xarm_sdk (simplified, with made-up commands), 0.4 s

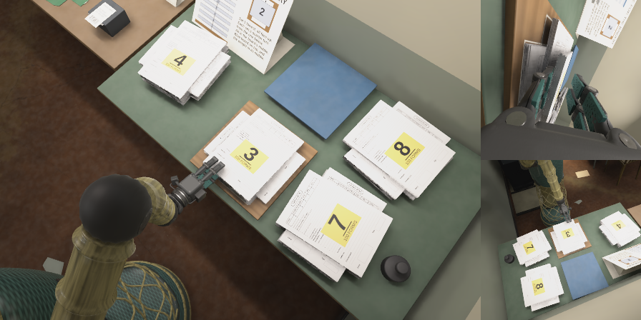R 745 -31 76, 96 0 -27, 27 0 96, 34. Base. Camera 568 -406 1160, 22 28 -93, 67 -74 -7
arm.set_servo_cartesian([744.7, -31.4, 76.0, 105.7, 0.0, 90.2])
arm.set_gripper_position(261)
base.move(0.0, 0.0, 0.0)

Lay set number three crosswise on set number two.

arm.set_servo_cartesian([747.0, -31.5, 72.0, 115.3, -0.1, 90.1])
arm.set_gripper_position(331)
base.move(0.1, 0.0, 0.0)
